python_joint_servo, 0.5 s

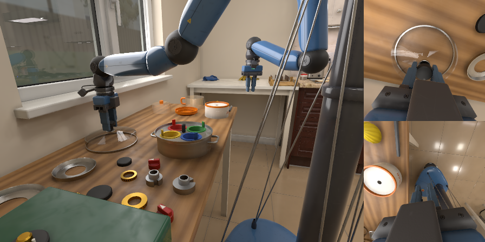R joints 25 -19 129 0 -110 28, 288 -313 147, 0 0 -100, -80 -60 0, 17. L joints 16 28 59 0 -87 -170, 577 356 73, 0 0 -100, -44 90 0, 38. Torso joints 837. Base. Camera -119 745 322, 61 -73 -30, -77 -64 -3
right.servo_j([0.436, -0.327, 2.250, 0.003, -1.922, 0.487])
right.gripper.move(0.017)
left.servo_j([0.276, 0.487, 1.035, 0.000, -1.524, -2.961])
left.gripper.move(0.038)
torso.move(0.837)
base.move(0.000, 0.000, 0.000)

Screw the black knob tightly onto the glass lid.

right.servo_j([0.434, -0.325, 2.249, 0.002, -1.923, 0.489])
left.servo_j([0.275, 0.488, 1.025, 0.000, -1.514, -2.983])
left.gripper.move(0.053)
